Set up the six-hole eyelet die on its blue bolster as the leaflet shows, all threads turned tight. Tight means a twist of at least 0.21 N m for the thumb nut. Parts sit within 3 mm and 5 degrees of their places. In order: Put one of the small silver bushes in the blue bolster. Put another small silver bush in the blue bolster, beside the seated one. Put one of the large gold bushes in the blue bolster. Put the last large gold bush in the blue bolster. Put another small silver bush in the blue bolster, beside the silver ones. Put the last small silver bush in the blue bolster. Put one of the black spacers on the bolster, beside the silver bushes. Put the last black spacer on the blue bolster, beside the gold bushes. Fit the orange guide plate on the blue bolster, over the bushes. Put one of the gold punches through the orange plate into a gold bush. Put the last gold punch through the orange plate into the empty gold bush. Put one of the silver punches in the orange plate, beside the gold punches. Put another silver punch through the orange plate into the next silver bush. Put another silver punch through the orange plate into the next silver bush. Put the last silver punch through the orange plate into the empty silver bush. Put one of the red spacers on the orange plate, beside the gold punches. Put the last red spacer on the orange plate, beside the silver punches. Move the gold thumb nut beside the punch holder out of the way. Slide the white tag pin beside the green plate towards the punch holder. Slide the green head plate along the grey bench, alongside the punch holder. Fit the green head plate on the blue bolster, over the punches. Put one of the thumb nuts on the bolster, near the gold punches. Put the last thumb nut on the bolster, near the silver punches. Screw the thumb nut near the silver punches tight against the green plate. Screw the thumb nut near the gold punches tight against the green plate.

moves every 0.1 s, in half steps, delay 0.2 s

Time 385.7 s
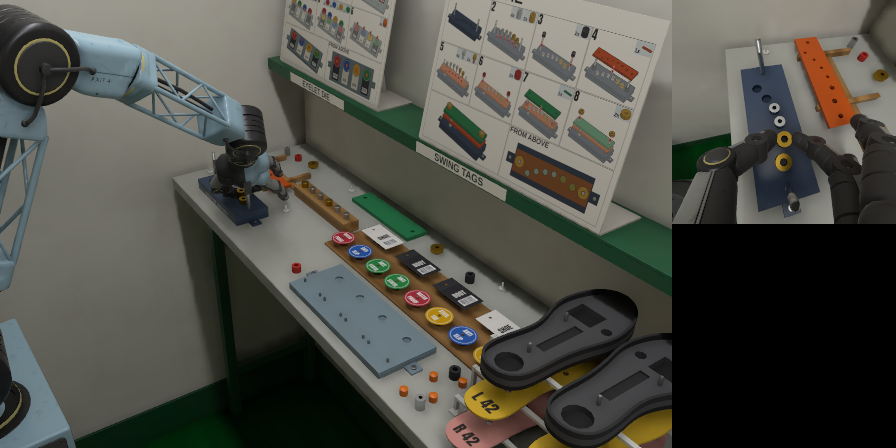C530 R446683599484577562596497529018t500479676i530595676m500520678r470596676e396568480

Rt500494500i500502499m500505500r500502499
Rt500493500i500515492r500515492
Rt500493500i500517491m500503500r500520488
Rt500495500i500516490r500520487
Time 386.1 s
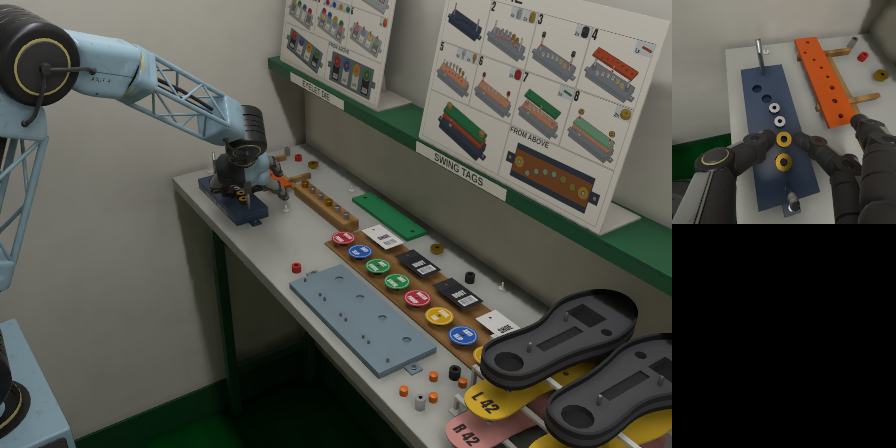C530 R446683599484577562596497529023t500476676i530596676m500523678r470597676e396568480

Rt500496500i500516489r500514489
R500498500i500513490r500509492
Rt500499500r500505496
Rt500501500i500503497r500503497
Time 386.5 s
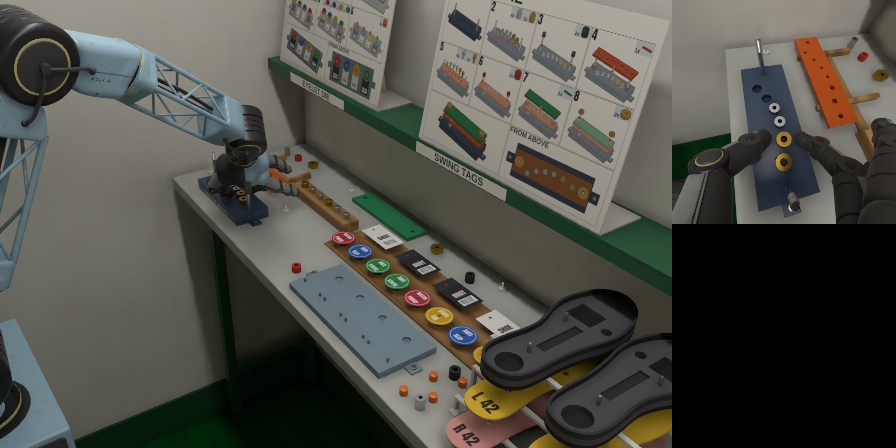C530 R446683599484577562596497529031t500471676i530618662m500525679r470619662e396568480

Rt500503500i500504497
Ri500504496r500505496
Ri500503497r500508493
R500488498
R501472496r500504496
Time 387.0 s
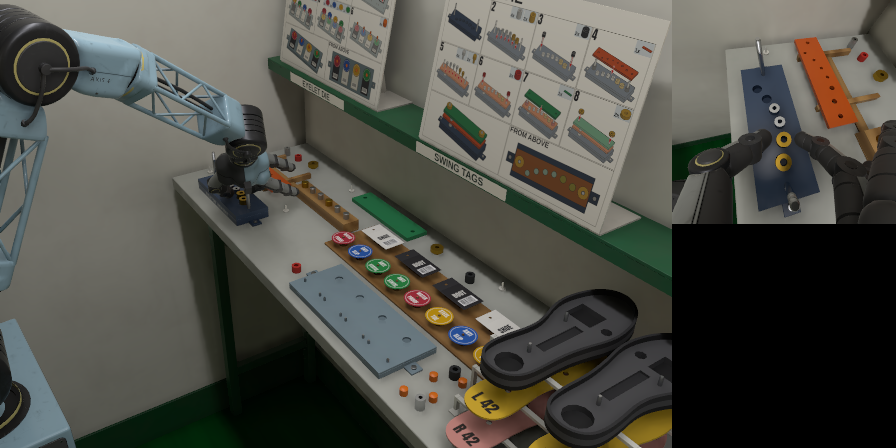C530 R446682599484577562596497529029t500472676i530623658m500525678r470618663e396568480

R501446486498498500500
R506424471496494499500
R515414446494490499500
R531420421492486498500
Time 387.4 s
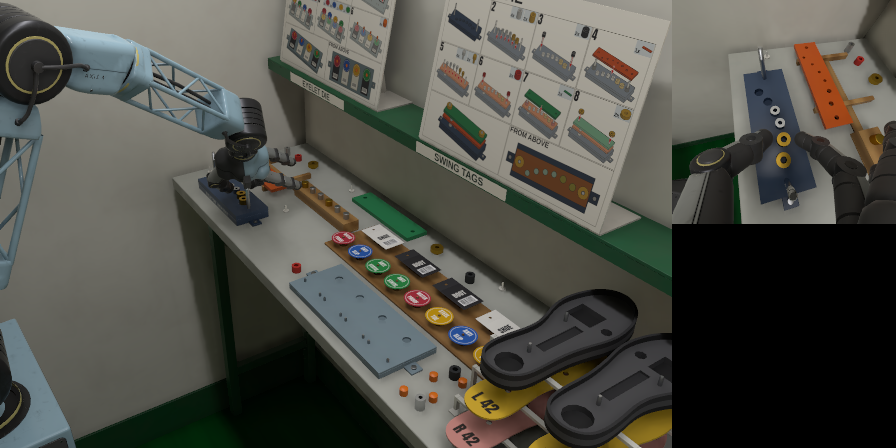C530 R446677598483577562596497529029t500473676i530624657m500525679r470625657e393567478

R547444402491482496500
R562476388489480496500
R569502384487480495500
R572514382485478495500
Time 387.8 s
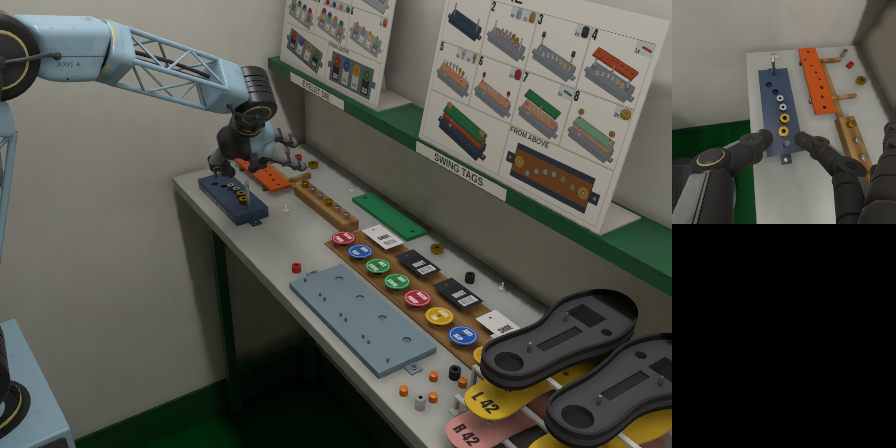C530 R451662584480580556593496538028t500473676i530624657m500525679r470625656e386564472

R571518384485476493500
R571520384485476493500
R571522384484474490500
R571520384484474490500
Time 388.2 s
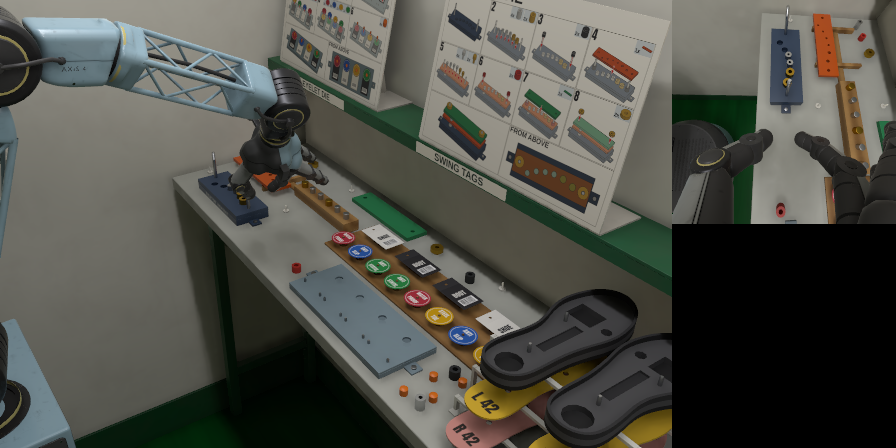C530 R465663560476586546586496551028t500473676i530624657m500525679r470625656e390564468

R571520384484474488500
R571520384484474488500
R569520384484472487500
R569520384486472487500
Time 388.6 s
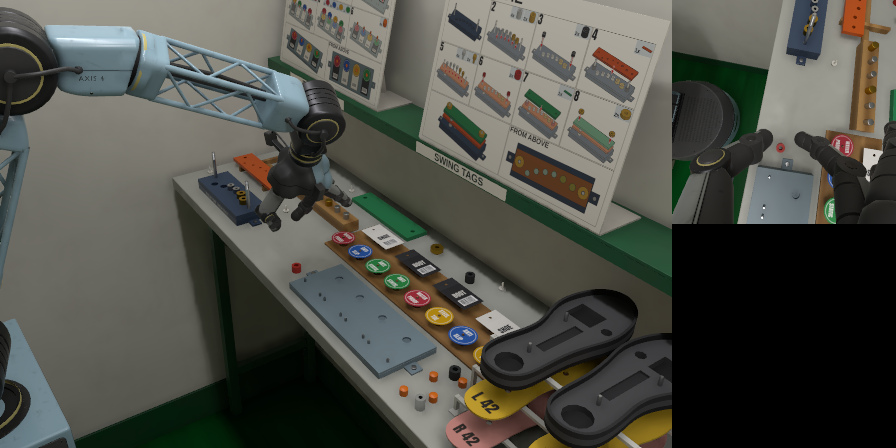C530 R479667536476591533575496566028t500473676i530624657m500525679r470625656e397566466

R569520384486472487500
R570520382487474485500
R569520384489474485500
R567520383489474483500e524510491
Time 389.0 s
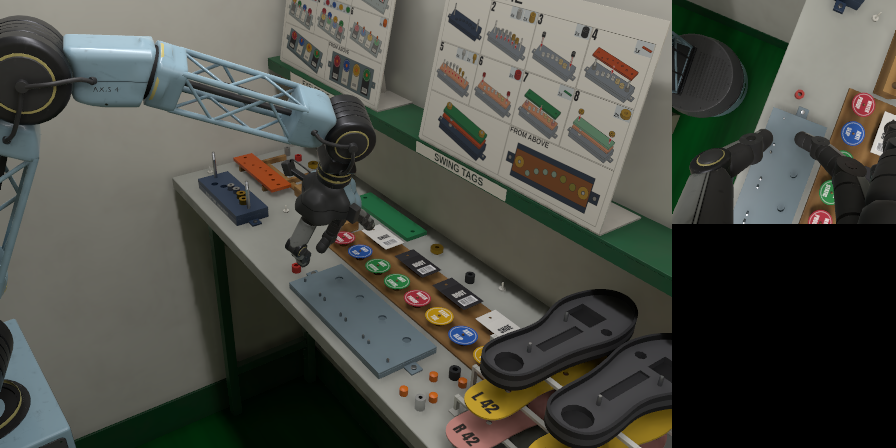C530 R493671513479595521561496579028t500473676i530624657m500525679r470625656e403569464

R569520384491474484500e523510497
R567520385491476484500e523512499
R568520381491478486500e527514499
R568520381493480486500e531516498
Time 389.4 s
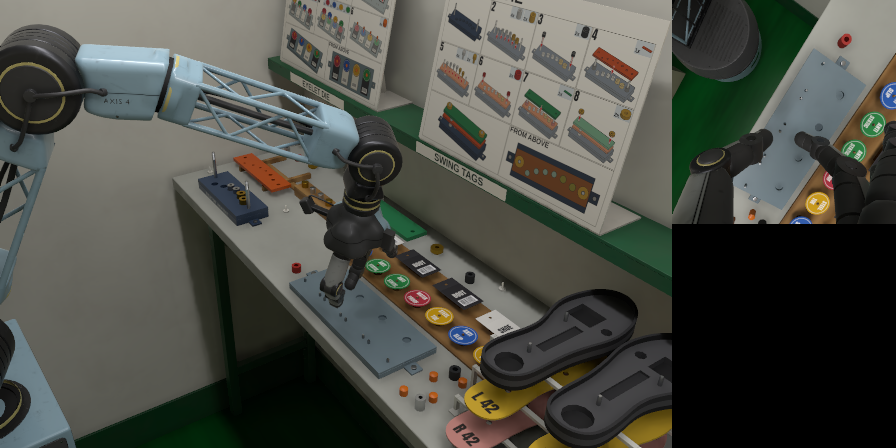C530 R507675489486598512545496589028t500473676i530624657m500525679r470625656e408571461

R567518383495480487500e535518499
R567522383495482487500e539522500
R563520393494484489500e541524500
R555518405496488491500e540524502
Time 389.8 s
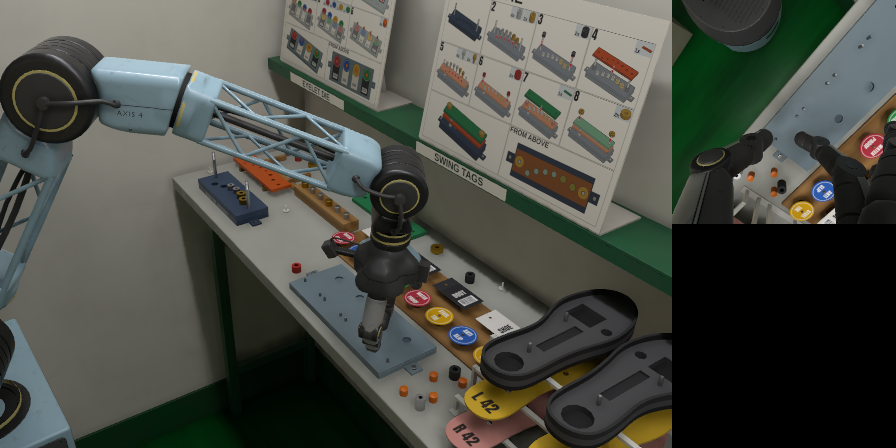C530 R520678465494600506531496595028t500473676i530624657m500525679r470625656e415574460

R544514425498492491500e534520503
R531512447
R516508471498498498500
R507504487498498498500
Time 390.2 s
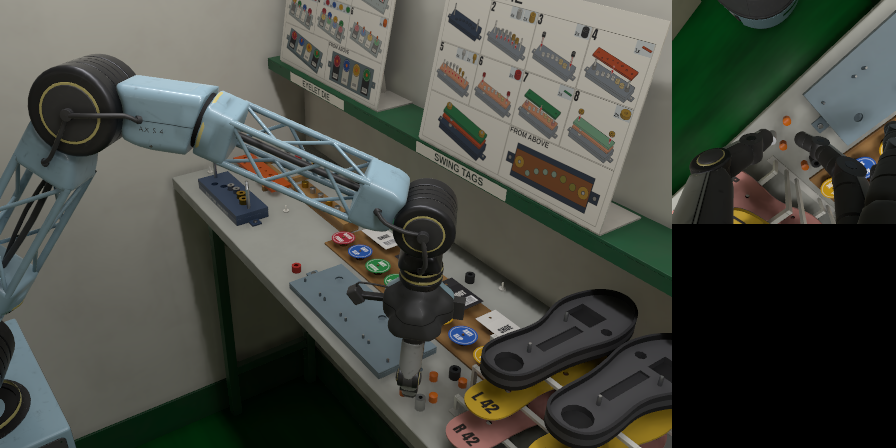C530 R532682445499600504522496597028t500473676i530624657m500525679r470625656e423579460

hold
hold
hold
R500500500
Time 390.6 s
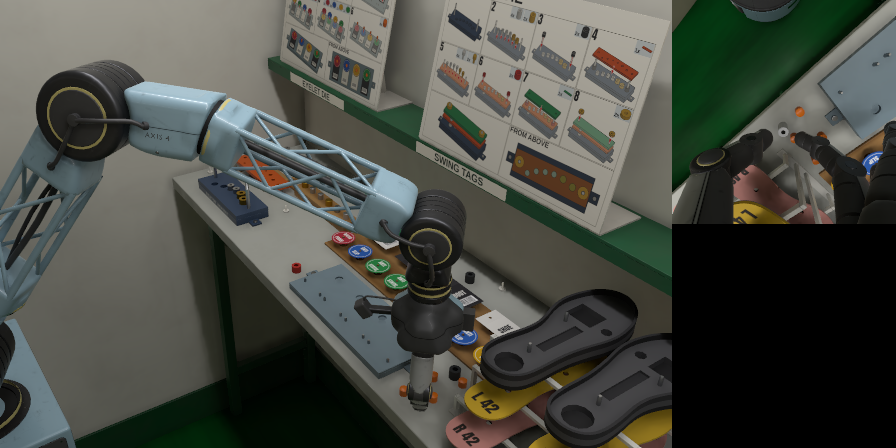C530 R534683441501600504521496598028t500473676i530624657m500525678r470625656e425580459

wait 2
R500502498m500499499
R502506498t500504499i500499501m500493498r500498502e506506509
R502512498t500501500i500501500m500498500r500500501e508508512
R502516502t500502499i500500501m500497499
R498516498t500507498i500496504m500491497r500495504
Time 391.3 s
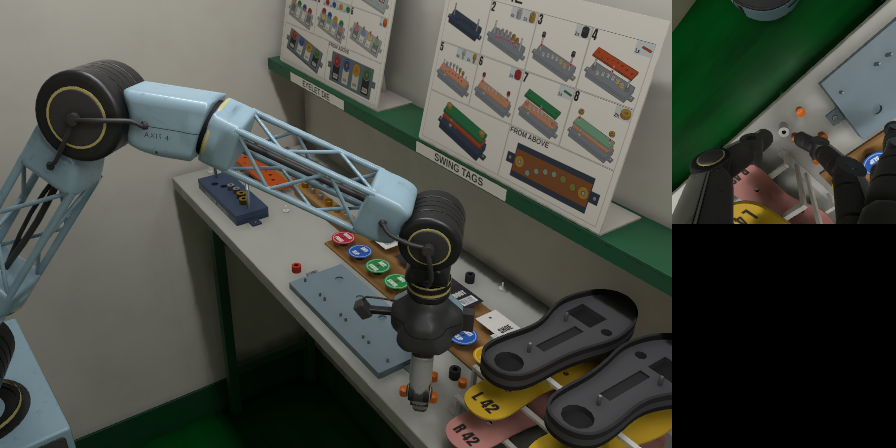C530 R534683441501600504521496598026t500473676i530624657m500523678r470625657e425580460

R498514498t500500501i500499500m500499500r500499500
R500510500t500503499i500498501m500495499r500500499
R500506500t500498501i500503498m500506502r500505496
hold
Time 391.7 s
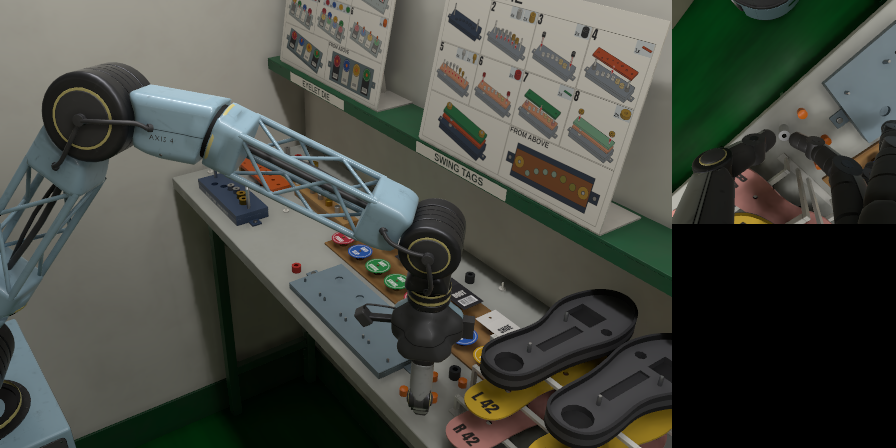C530 R534687441501600504521496598015t500478675i530622659m500516676r470619662e426581461

hold
Rr500504496
hold
Rr500503497
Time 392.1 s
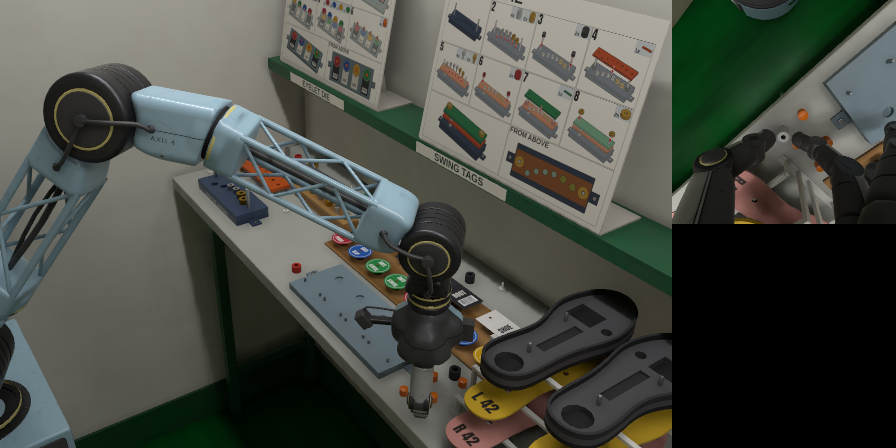C530 R534688441501600504521496598022t500476675i530625657m500521678r470622660e427582461

Rr500505496
Rt500501500m500499500r500504497
Rt500504500m500496500
hold
Rt500504500m500496500
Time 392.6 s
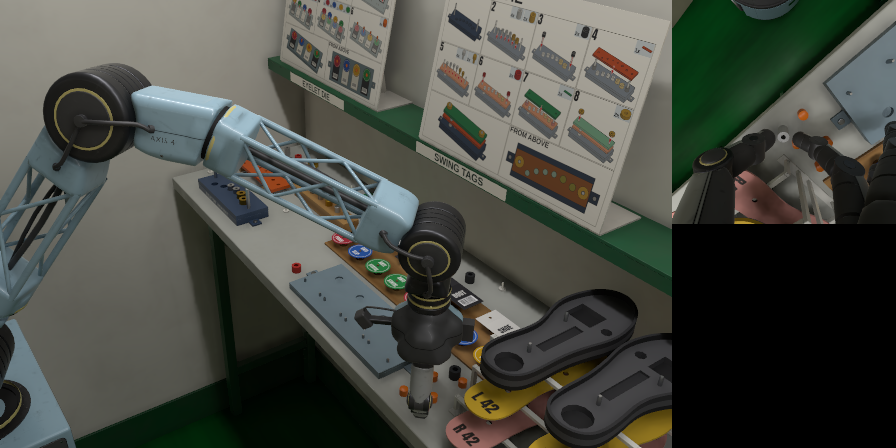C530 R534688441501600504521496598022t500477676i530625657m500521678r470625657e427582461

Rt500504500m500496500
Rt500504500m500496500
Rt500501500m500496500
Rt500501499i500498501m500497498r500501499
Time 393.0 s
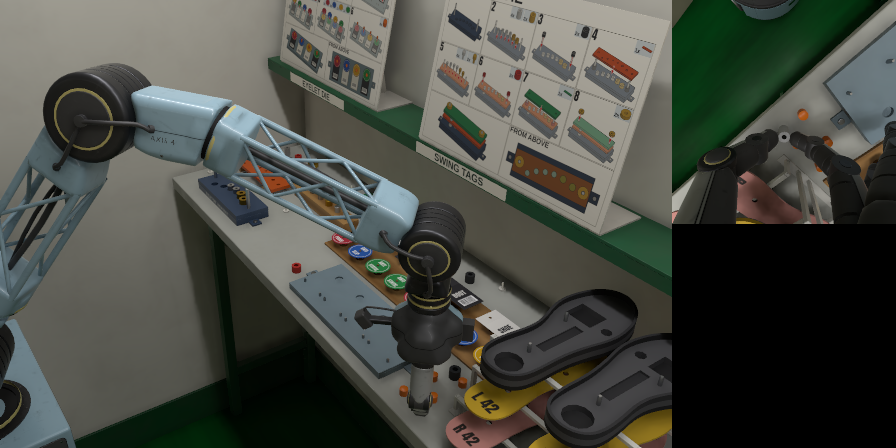C530 R534688441501600504521496598013t500481676i530625657m500517678r470623658e427582461

Rt500502499i500493506m500496498r500498502
Rt500504499i500493506m500495498r500496504
Ri500494505r500495504
Rt500504499i500492506r500495504
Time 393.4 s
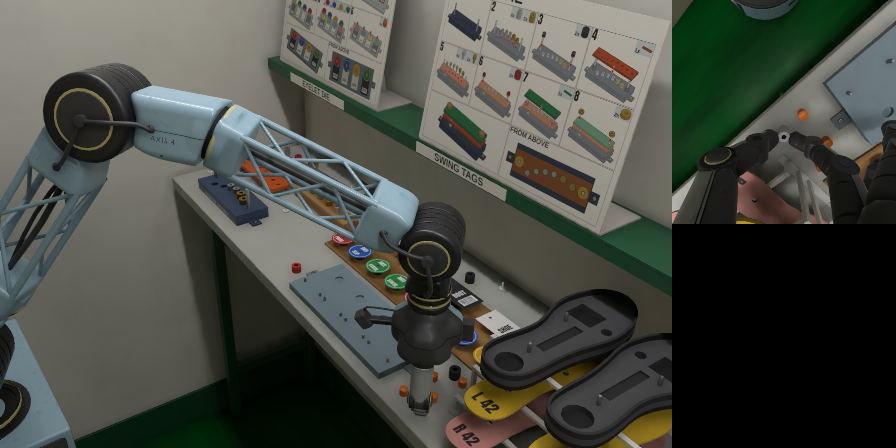C530 R534688441501600504521496598012t500481676i530621660m500516678r470622660e427582461

Ri500492506m500494499r500496503
Ri500492505m500494498r500495504
Ri500493504r500495504
Rt500504499i500495503r500496503
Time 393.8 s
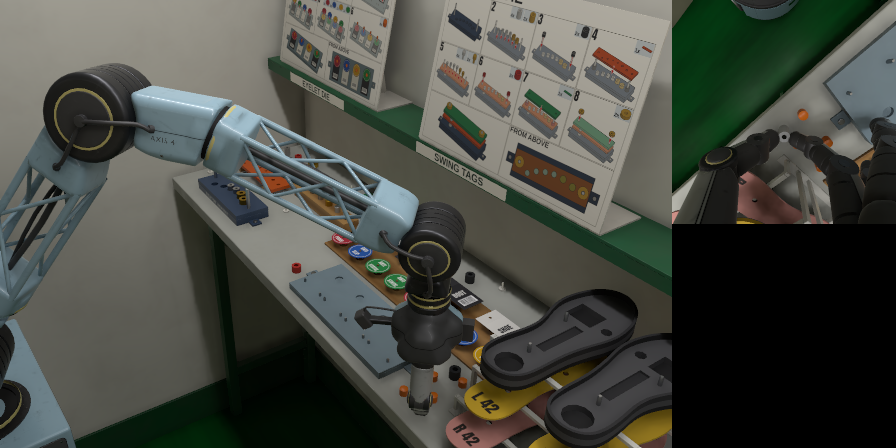C530 R534688441501600504521496598011t500482676i530612667m500516678r470616664e427582461

R500498500i500497502m500494498r500499501
R500494502i500497502
R497486505t500503499i500497502m500496499r500500499
R493478515t500503499i500497502m500496499r500499500
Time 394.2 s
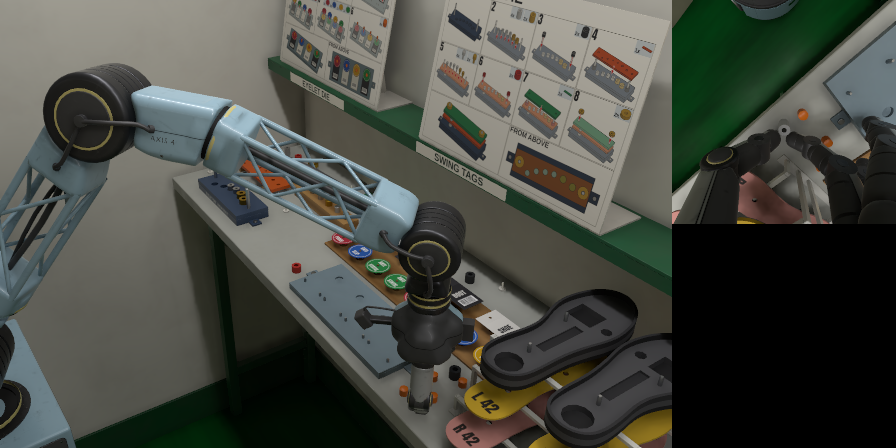C530 R534687441501600504521496598006t500483675i530606670m500513677r470612668e426582461

R482472535t500499501i500520486m500503502r500512490
R469470559500502502500t500502501m500501502
R452470582t500502501m500499502r500511491
R441472598502502502500t500504501
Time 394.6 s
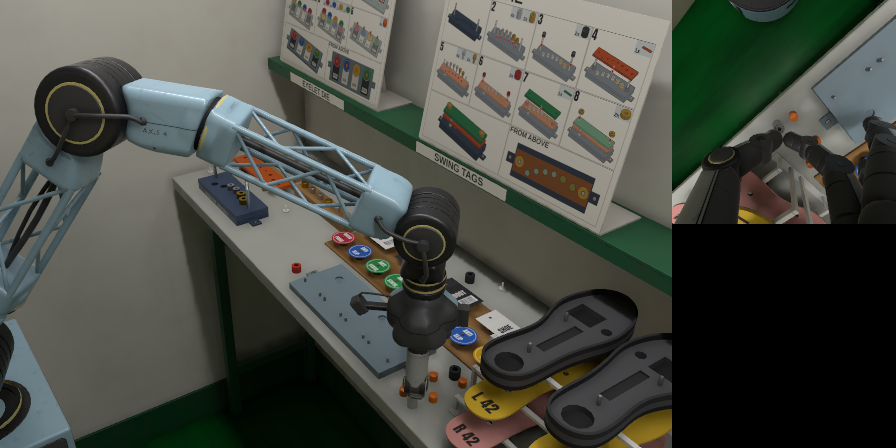C530 R532683446501600504521496598001t500485675i530614666m500510677r470617663e424580462

R443480586501502504500t500504500m500496500
R468490546t500501500m500497499
Rt500504498i500499501m500492497r500496503
R502500498i500495504m500494498r500493506
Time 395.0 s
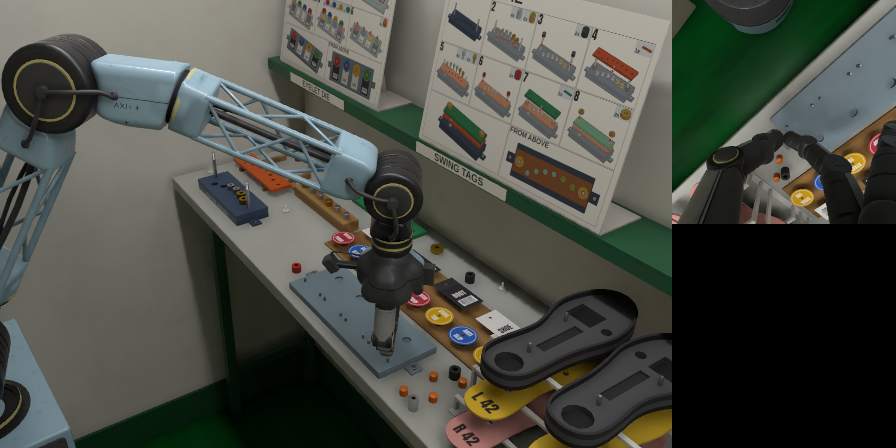C530 R521678463499600504522497597000t500488676i530624658m500509679r470625657e413574466

Rt500503499i500494505r500493506
R500500500t500503499i500495504m500495498r500493505
Ri500495504r500492506
Ri500495503
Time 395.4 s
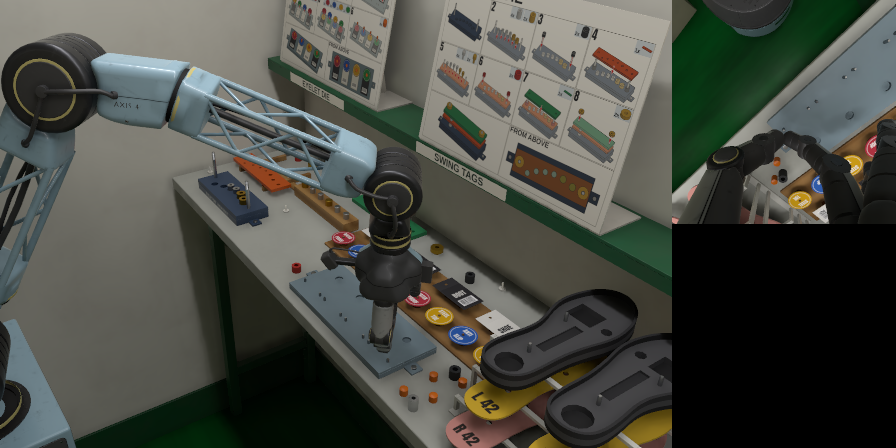C530 R521678463499600504522497597000t500488676i530619662m500508678r470618662e412573467

Ri500496503r500496503
Ri500497502
Rt500503499i500497502
R502498490t500501499i500499501m500498498r500501499
R503496474500502498500t500494499i500505496m500505499r500507495
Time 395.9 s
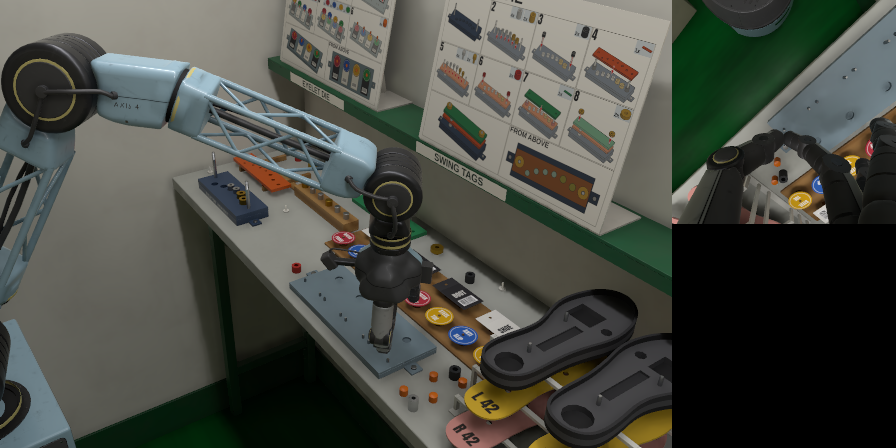C530 R521678463499600504522497597000t500488676i530613666m500508678r470611667e412573467

R513498448500504498500t500488500i500511491m500513500r500512491
R522502425503506496500t500488500i500511491m500514500r500512491
R534512417503508496500m500510501
R537522422503508496500i500504497
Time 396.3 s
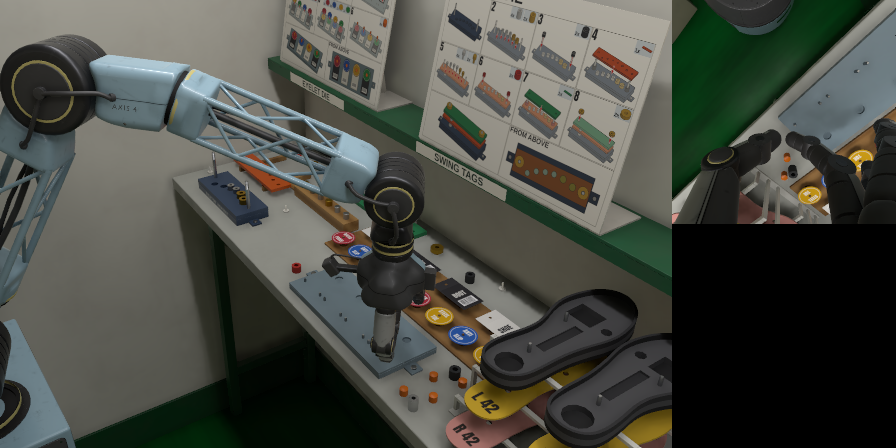C530 R523677456500600504524496597010t500482675i530619662m500515678r470619661e413574465

R535526442503506496500
R525524458502504498500
R515512479
hold
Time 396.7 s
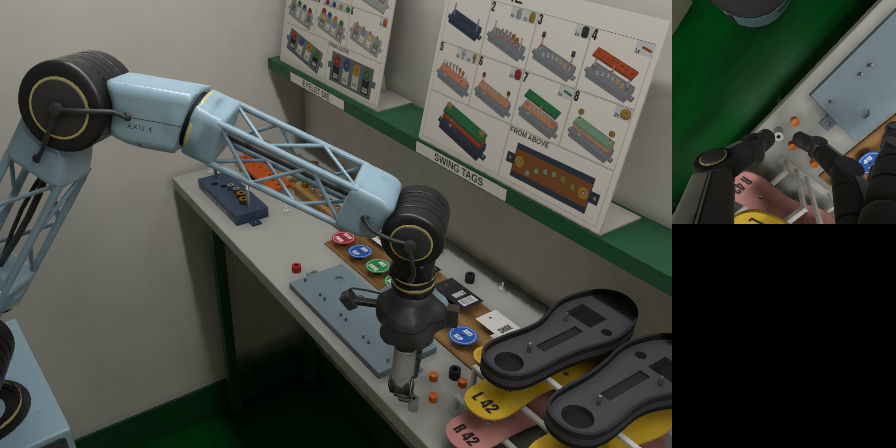C530 R530682442502600507529493596023t500476676i530625657m500522678r470625657e420577460

hold
hold
hold
R500500500
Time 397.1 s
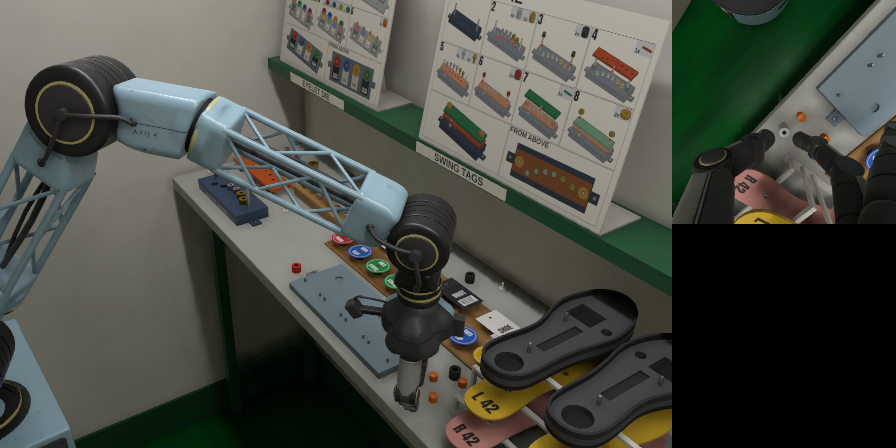C530 R531683440502600507529493595023t500476676i530625657m500522678r470625657e422579459

R502502500
R504506501
R504512503
R502516502
R500516500
R500514500
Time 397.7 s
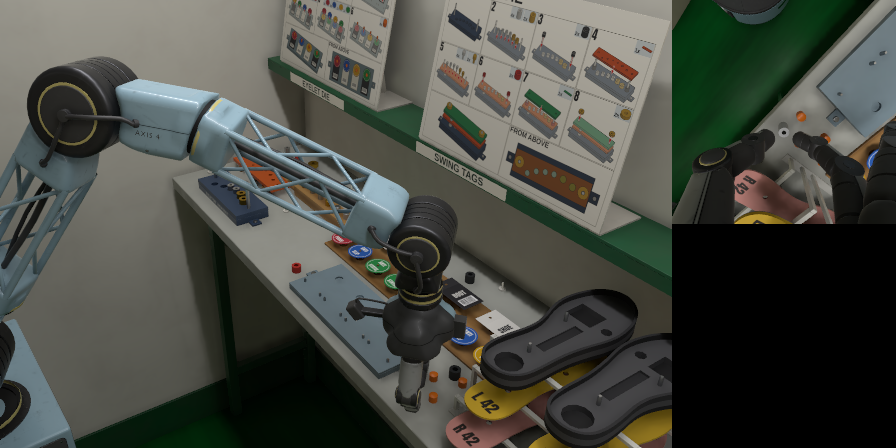C530 R532684440502600507529493595023t500476676i530625657m500522678r470625657e423579459

R500510500
R500506500
hold
hold
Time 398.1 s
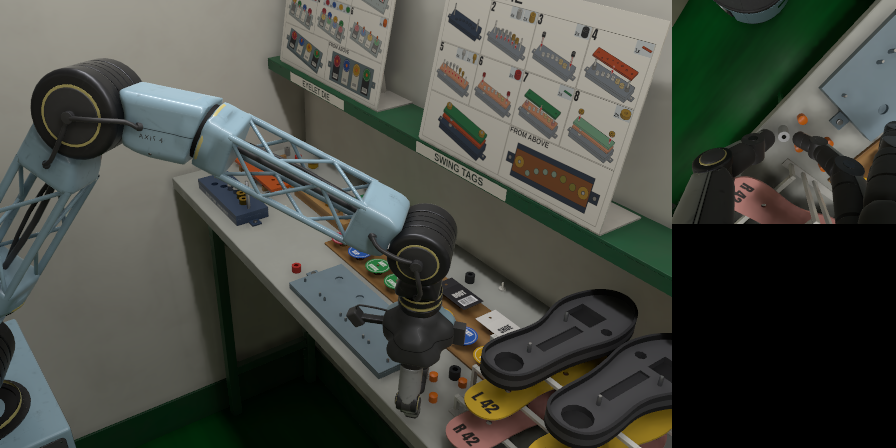C530 R532687441502600507529493595023t500476676i530625657m500522678r470625657e424580459

hold
hold
R498500502
hold
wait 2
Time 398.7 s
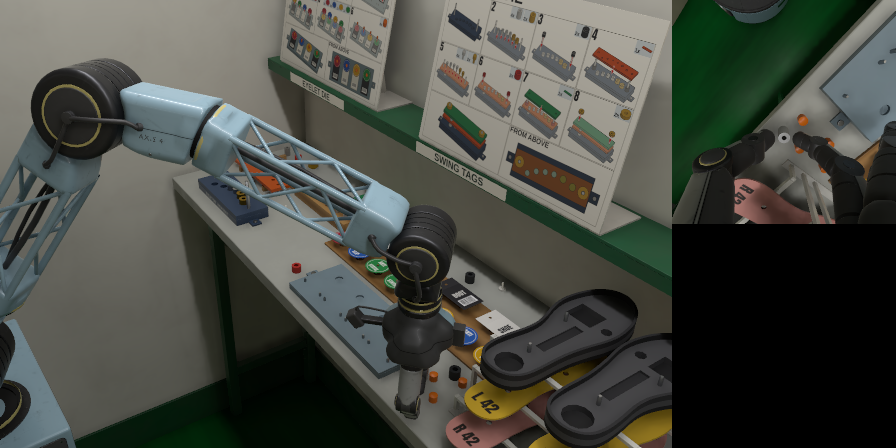C530 R531688441502600507529493595023t500476676i530625657m500522678r470625657e424580459

Rt500501500m500498500
Rt500504500m500495500
Rm500495500
Rt500504500m500495500
Rt500504500m500494500
Rt500504501m500494500
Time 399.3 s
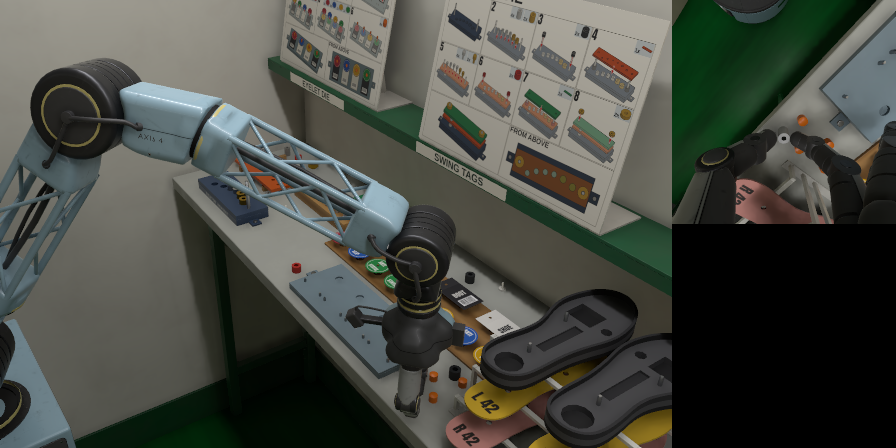C530 R531687441502600507529493595016t500479676i530625657m500518678r470625657e424579459

Rt500501500m500497499
Rt500503498i500498502m500493496r500498502
Rt500505497i500493506m500491495r500493506
Ri500491508r500491508
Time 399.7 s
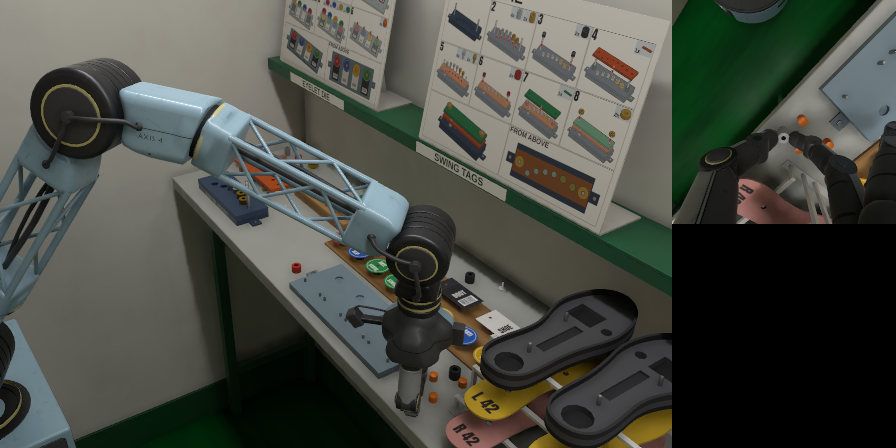C530 R531687441502600507529493595013t500480676i530625657m500516679r470625657e424579459

Rt500507498i500491507m500491497r500491507
Rt500506498i500492506r500492506
Ri500492506r500493505
Ri500492505r500497502
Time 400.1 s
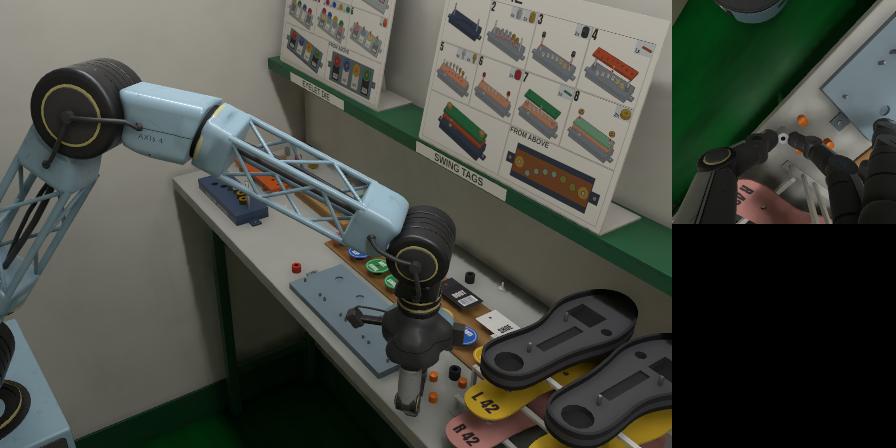C530 R531688441502600507529493595011t500481675i530615665m500515678r470614666e424579459

hold
hold
R500498500i500494503
R500494500i500493504
R500484502
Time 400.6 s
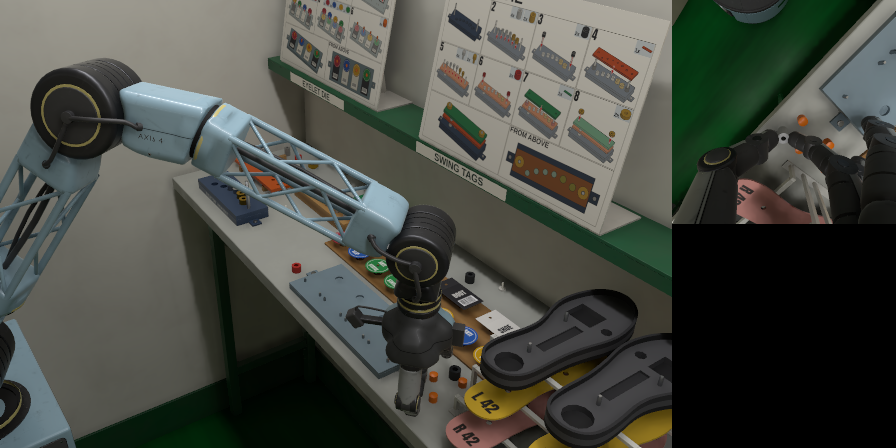C530 R531688441502600507529493595011t500481675i530606671m500515678r470606672e424579459

R498472510i500495503
R490462529
R480456549
R462462576
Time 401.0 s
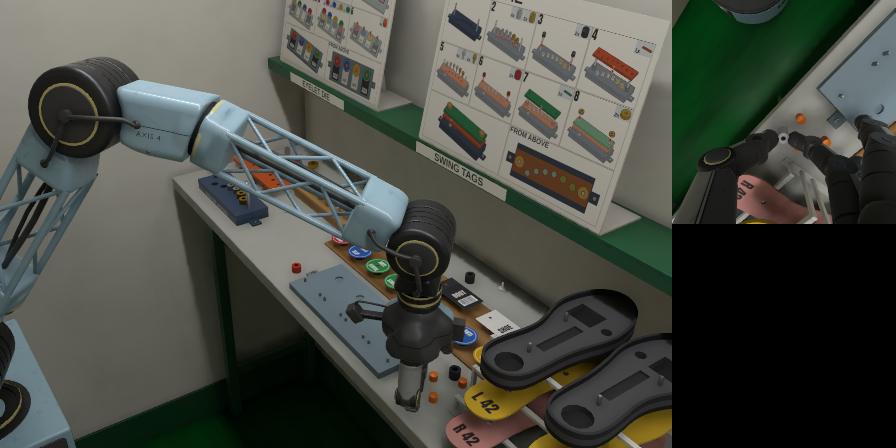C530 R531685441502600507529493595011t500481675i530599675m500515678r470606672e423579459

R447470597500502502500
R434478609501502504500
R432482612
R430486610501500504500e443476527
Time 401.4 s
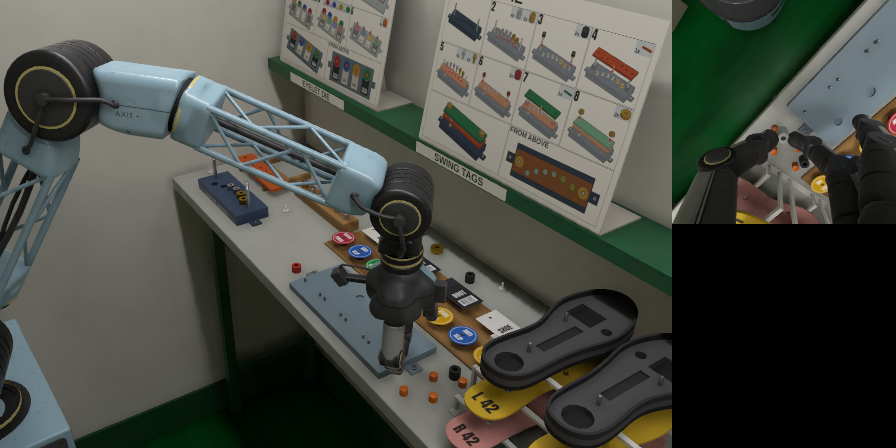C530 R524677455502600507530493595011t500481675i530597676m500515678r470606672e413574463

R430486612501502506500
R430486612503502507500
R430486612503502507500
R430484612
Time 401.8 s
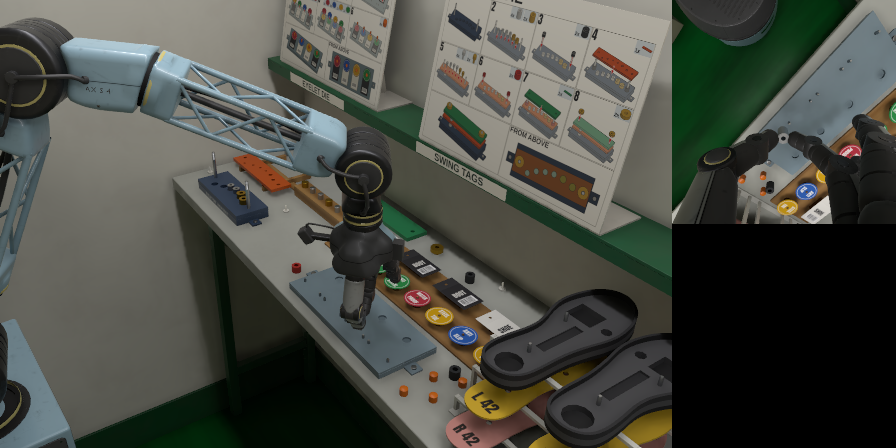C530 R510674478500600507531494595011t500481675i530597676m500515678r470606672e401568469

R430486612503502507500
R430486610
R432488610503502507500
R430486612503502507500
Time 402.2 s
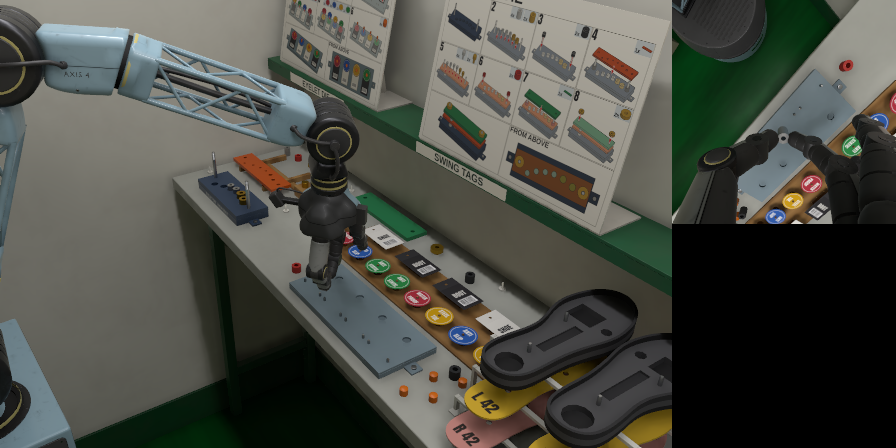C530 R496671501496600508532494594011t500481675i530597676m500515678r470606672e392565471

R430486612503502507500
R430486612503502507500
R430486612503502507500
R432486612505502505500
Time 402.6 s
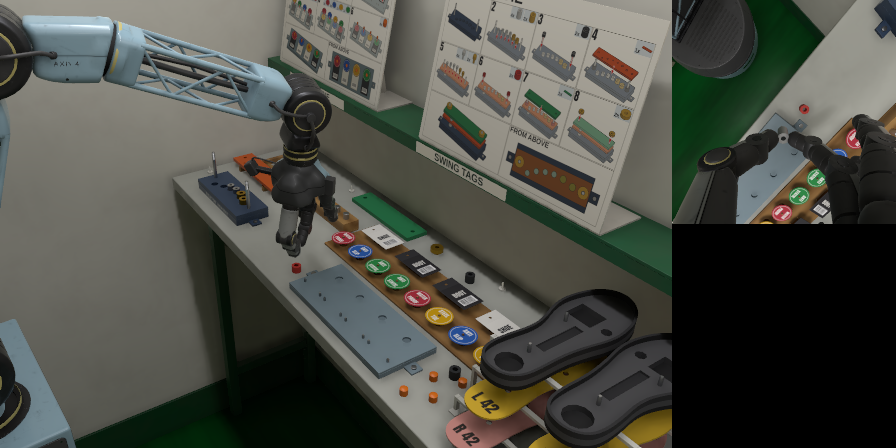C530 R482668524493599509534494594011t500481675i530597676m500515678r470605672e386564473

R430486612505502505500
R430486612503500505500
R430488612503500507500
R430486610503502507500
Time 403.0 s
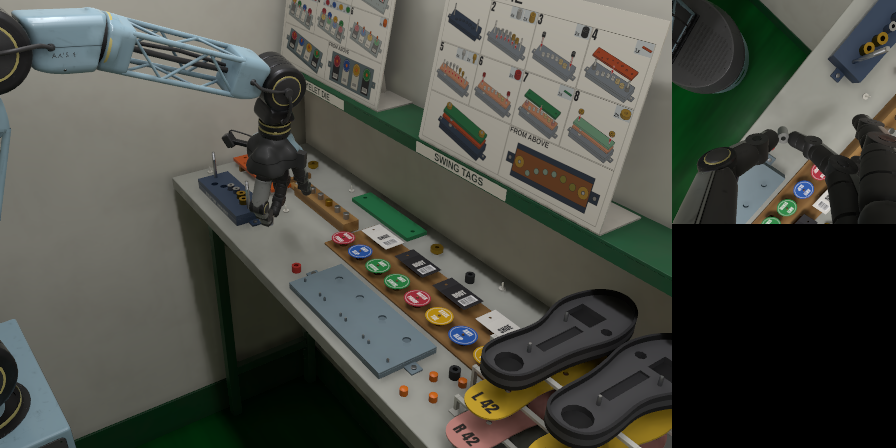C530 R467665547490599511536493593011t500481675i530597676m500515678r470605672e383564477

R430486610503502505500
R430486612503502505500
R430490612503502505500e495514546
R436498613503502505500
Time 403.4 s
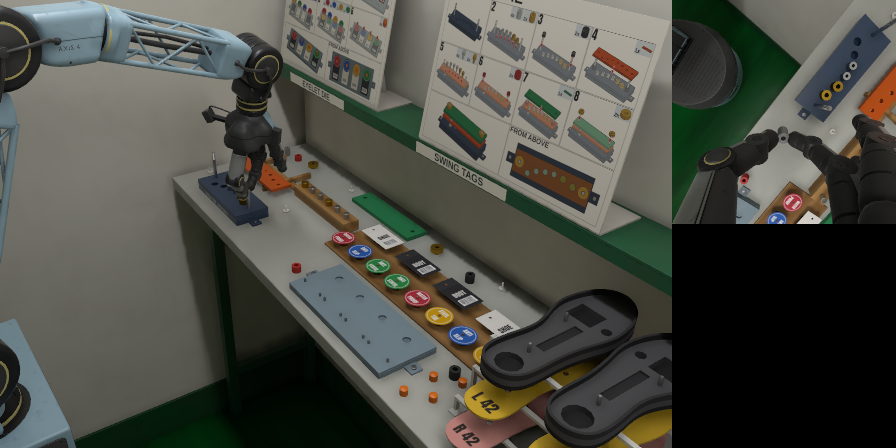C530 R453663570486598512537494593011t500481675i530597676m500515678r470605672e383565484

R439510616
R456536611504500503500
R471560602504502503500
R486570585
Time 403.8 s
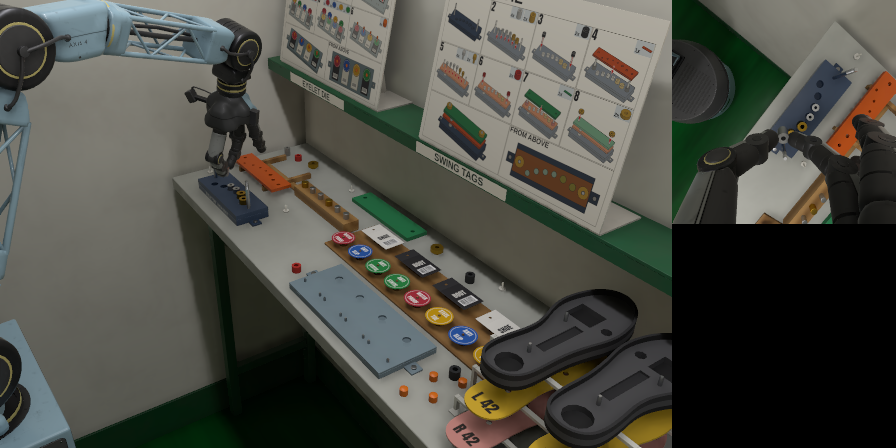C530 R440662593484598513538494592011t500481675i530597676m500515678r470605672e383569495

R494568566
R500554539
R503542515
R502520500502500500500
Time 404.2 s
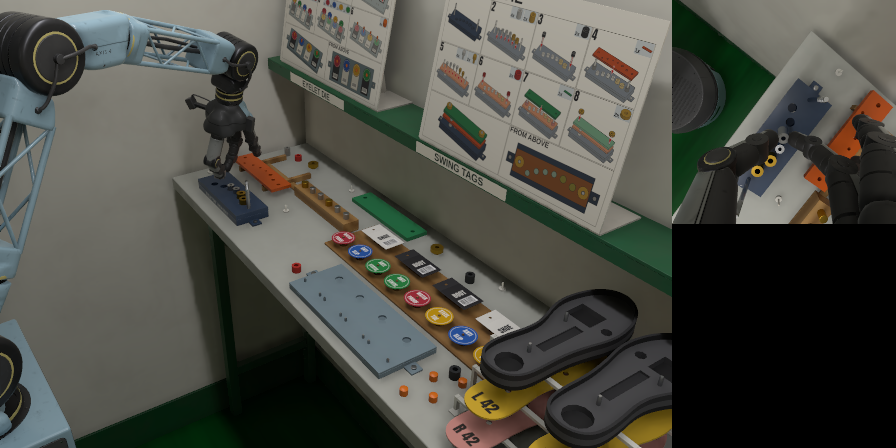C530 R435675611482598513539494592011t500481675i530597676m500515678r470605672e388576508

hold
R500500500502500500500
hold
R500500498
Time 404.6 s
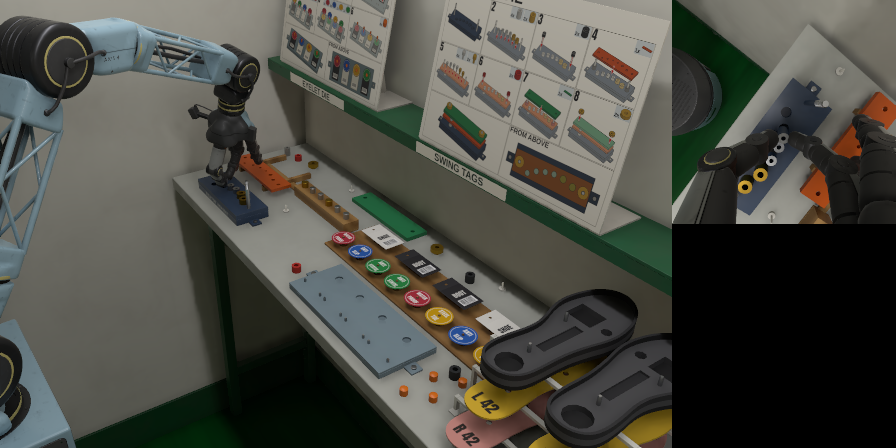C530 R435680614482597514539494592011t500481675i530597676m500515678r470605672e389578511

hold
hold
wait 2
Re509500498
hold
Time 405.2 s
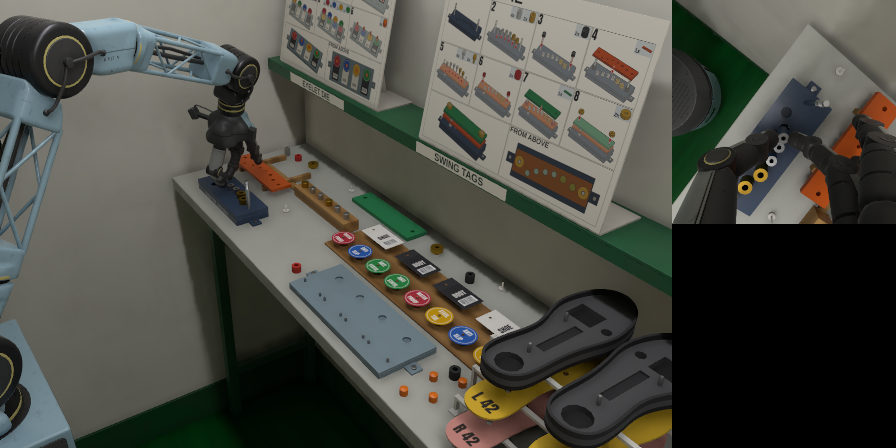C530 R435680614482597515539493592011t500481675i530597676m500515678r470605672e389578510

R502500500e518500492
Re520502490
R500500500
R495500503
